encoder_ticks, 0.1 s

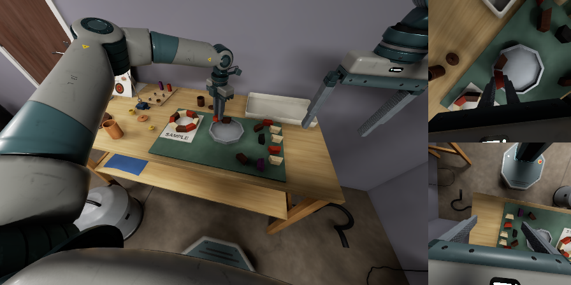R joints 120 49 -91 120 -63 98 -107, 467 -235 266, 0 0 -100, 0 100 0, 128. L joints 105 21 -112 82 -74 77 15, 685 111 78, 0 1 -100, -65 -76 -1, 23. Torso joints 647. Camera 132 15 519, 64 14 -75, 21 -98 0
3409,2607,1010,3412,1336,3166,828,128,3246,2287,775,2979,1208,2922,2224,23,647

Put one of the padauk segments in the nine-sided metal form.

3409,2606,1010,3412,1336,3166,828,128,3237,2288,776,2974,1210,2917,2224,0,647
